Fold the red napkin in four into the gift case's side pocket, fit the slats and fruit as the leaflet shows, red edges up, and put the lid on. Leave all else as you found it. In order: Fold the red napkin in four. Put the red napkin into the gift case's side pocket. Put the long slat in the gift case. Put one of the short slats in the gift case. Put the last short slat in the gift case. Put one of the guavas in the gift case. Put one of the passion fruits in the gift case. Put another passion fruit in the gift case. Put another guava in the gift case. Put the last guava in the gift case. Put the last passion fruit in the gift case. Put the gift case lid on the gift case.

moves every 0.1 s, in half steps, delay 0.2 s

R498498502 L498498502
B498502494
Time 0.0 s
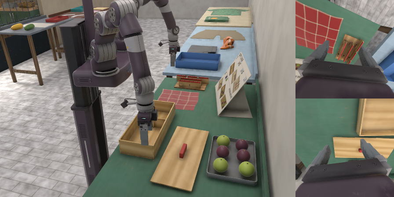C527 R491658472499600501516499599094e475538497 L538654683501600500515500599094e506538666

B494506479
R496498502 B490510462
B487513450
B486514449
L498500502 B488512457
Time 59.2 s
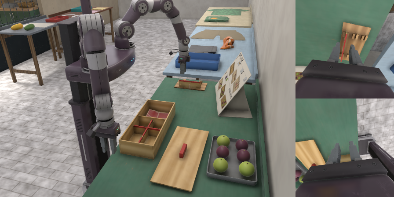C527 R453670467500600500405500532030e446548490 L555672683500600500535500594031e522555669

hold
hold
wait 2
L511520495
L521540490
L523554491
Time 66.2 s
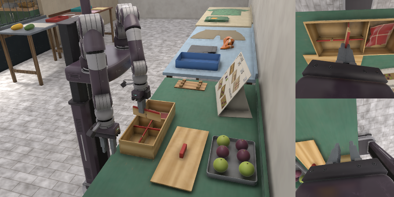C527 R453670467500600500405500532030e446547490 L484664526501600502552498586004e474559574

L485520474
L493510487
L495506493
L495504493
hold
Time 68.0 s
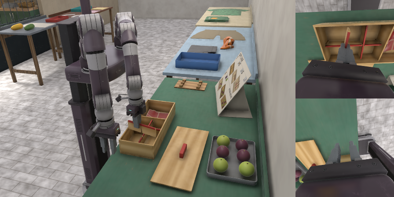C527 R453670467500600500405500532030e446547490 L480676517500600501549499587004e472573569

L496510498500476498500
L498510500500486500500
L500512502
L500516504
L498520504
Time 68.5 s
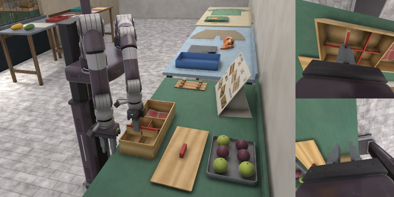C527 R453670467500600500405500532030e446547490 L480679516500600501532499595004e472577568

L498524502
L500530502
L500532502
L500530502
L498526504
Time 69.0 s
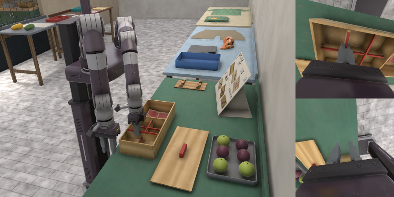C527 R453670467500600500405500532030e446547490 L480686516500600501532499595004e472584567

L498518504
L500512502
L500508502
L500506502
L498504504500500500518
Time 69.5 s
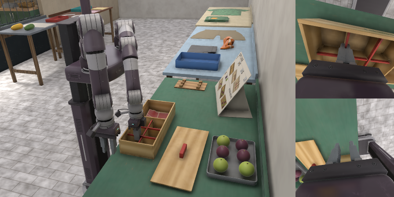C527 R453670467500600500405500532030e446547490 L480692516500600501532499595004e472589567

hold
hold
hold
hold
hold
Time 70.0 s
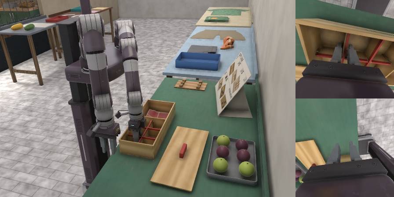C527 R453670467500600500405500532030e446547490 L480693516500600501532499595022e472590567

L500470502
L500440502
L500414504
L501406510500502500500
L509424529500510500500
L515450548502522500500
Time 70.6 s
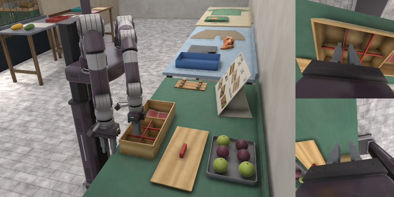C527 R453670467500600500405500532030e446547490 L480678517500600500533500595022e472574569

L523474565502530500500
L525488575502536500500
L527496582502538500500
L527496584502538500500
L527496584500536500500
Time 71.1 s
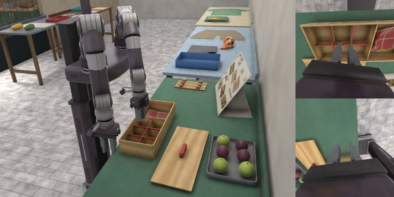C527 R453670467500600500405500532030e446547490 L486671533500600500557500582022e476559575

L527496584500536500500
L529498582502538500500
L529498584502538500500
L527496582502538500500
L527496584502538500500
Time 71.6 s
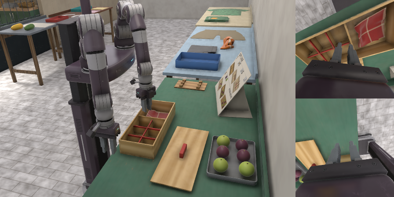C527 R453670467500600500405500532030e446547490 L493671555500600500582500558022e482551584

L529498584502538500500
L529498584500538500500
L527498582500538498500
L527498582500538498500
L527498582502536500500
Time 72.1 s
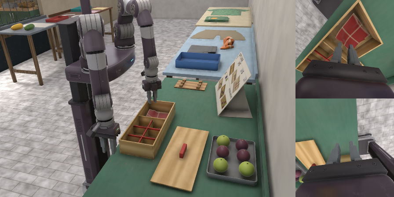C527 R453670467500600500405500532030e446547490 L501670576500600500597500526022e490547594

L527496582502536500500
L529496582500538500500
L529498584500538500500
L527498582500538500500
L527496580500538500500
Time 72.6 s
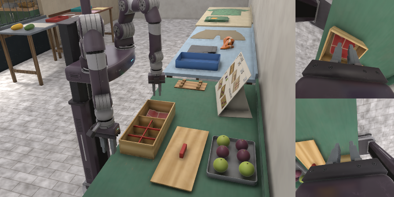C527 R453670467500600500405500532030e446547490 L508670598500600500600500492022e502544604

L531494578502538500500
L531496580502538500500
L531496580502538498500
L531496580502536498500
L531496580500536498500
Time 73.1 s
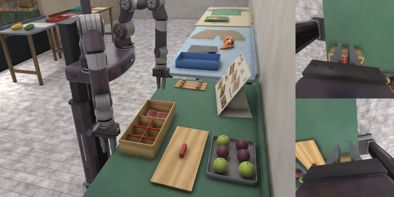C527 R453670467500600500405500532030e446548490 L515670619500600500591500458022e508544623

L531496582500538500500
L530496584502538500500
L531498582502538498500
L529498578502536498500
L526498573502532498500
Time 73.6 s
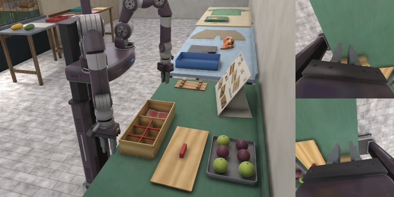C527 R453670467500600500405500532030e446548490 L523670640500600499571500429022e515543641

L520498553502522498500
L513498530502512498500
L506496517502508500500
L503496510
L503498506
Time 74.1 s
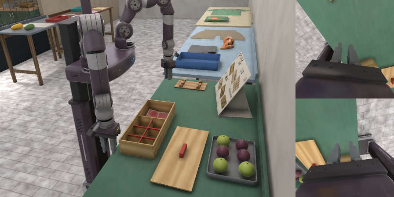C527 R453670467500600500405500532030e446548490 L527669652500600500557500418022e519543651

L502500504
hold
hold
hold
B500495505
B500486513
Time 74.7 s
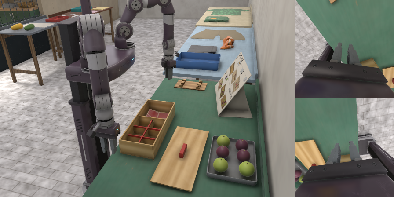C527 R453670467500600500405500532030e446548490 L528669653500600501556501417022e519543651

B500476522
L496496496500502498500 B500467531
B500458539
B501450547
B502444553
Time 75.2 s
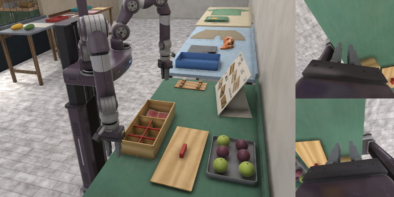C527 R461670457500600500403500523030e452548478 L519669649500600500563500422022e509543646

B502439558
B502434563
B502433564
L498498498 B502432565
B503432565
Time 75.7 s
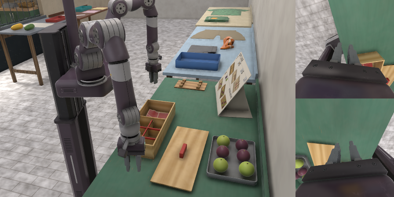C527 R484670434500600500400500501030e471548454 L498669634500600500578500438022e490543630

B503433564
B502437559
B501441555
B501448549
B501455543
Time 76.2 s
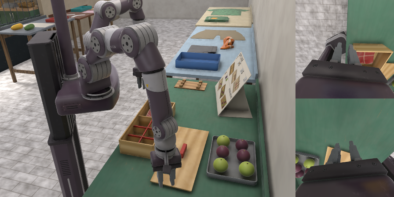C527 R513671417500600500402500479030e495548434 L482669615500600501590500457022e475543609

R498496504 B501465534
B500474525
B500482517
hold
hold
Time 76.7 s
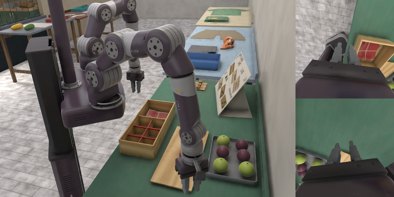C527 R529670411500600500405500467030e510547426 L475669604500600501595500468022e468543598

hold
hold
hold
hold
hold
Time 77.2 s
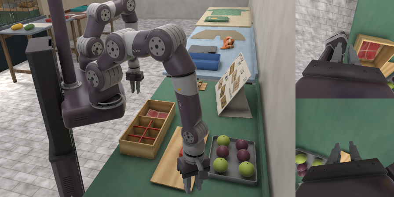C527 R529670411500600500406500467030e510548426 L475669604500600500595500468022e468543597

hold
hold
R511500523500500500503
R526504549500500500507
R540506573
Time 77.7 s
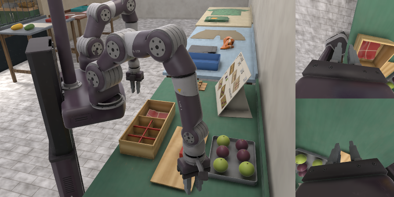C527 R530670413500600500406500467033e511548427 L475669604500600501595500468022e468543597

R550506590500502500504
R555506599
R553508599500502498504
R553508599
R553508599502502498504
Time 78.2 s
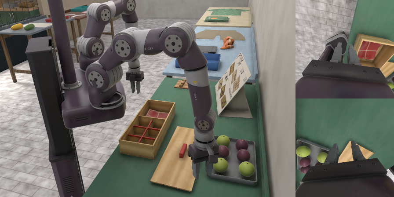C527 R544673435500600499405499468045e521550444 L475669604500600501595500468022e468543597

R555506597
R555508599502502498505
R555508599
R555508599502500498504
R555508597
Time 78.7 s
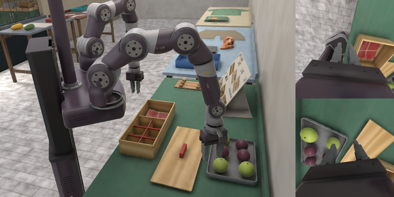C527 R558675461500600499405500470054e528555463 L475669604500600501595500468022e468543597

R555506597502502500504
R555506599
R555508599502502498504
R555508597
R550506590502502498500
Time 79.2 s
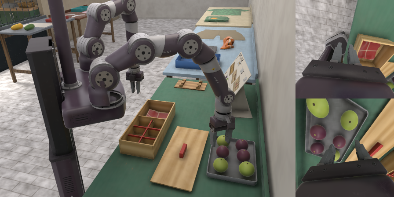C527 R573678487499600499404499471066e532566480 L475669604500600501595500468022e468543597

R538504571
R527504545
R515502526
R507500513
hold
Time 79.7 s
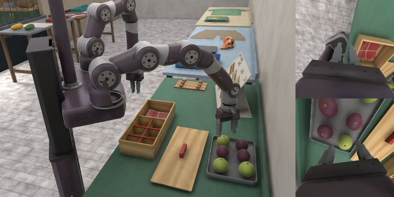C527 R583680504500600499404499472066e533577489 L475669604500600500595500468022e468543597

hold
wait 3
R500498496
hold
hold
hold
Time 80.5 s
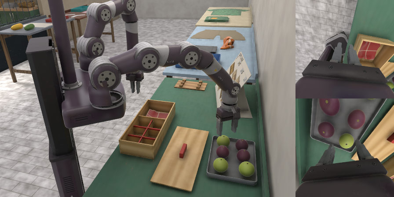C527 R584680504500600500404500472066e533577489 L475669604500600500595500468022e468543597

R489522505
R485546510502500500500
R487552509
R496542504500500500497
R498526500
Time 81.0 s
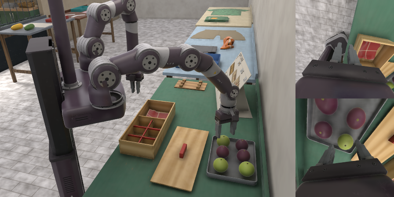C527 R582686505500600500404500472066e533583490 L475669604500600500595500468022e468543597

R498514498500500498497
hold
R498500500500500500497
R498496500
R498498498500500500497
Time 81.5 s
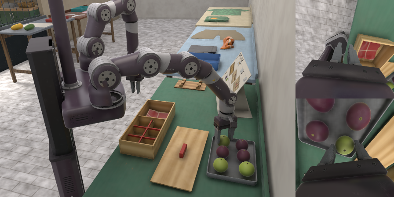C527 R582692506500600500404500471057e532588490 L475669604500600500595500468022e468543597

R498498498
hold
R498498500500500500497
hold
hold
R498498498
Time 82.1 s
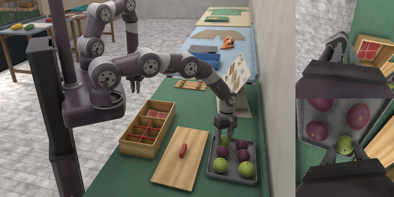C527 R582692506500600500404499471053e532588490 L475669604500600500595500468022e468543597

hold
hold
R498470498
R498440500
R496412502
R483404504
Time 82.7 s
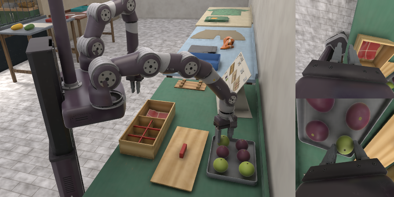C527 R582688506500600500404500471053e532582490 L475669604500600500595500468022e468543597

R458416517500498500500
R432438530500496500500
R415466538500494502500
R407488541502494502500
R400498543502494502500
